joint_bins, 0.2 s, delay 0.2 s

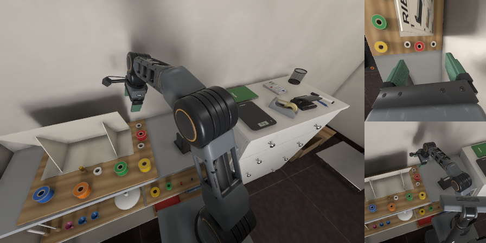R joints -17 20 78 17 64 89, 559 205 286, 21 34 -92, 95 17 28, 83. Torso joints 488. Base. Camera 18 142 658, 67 -21 -71, -30 -95 0

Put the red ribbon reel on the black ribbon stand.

122 120 150 107 112 119 225 128 128 128 128
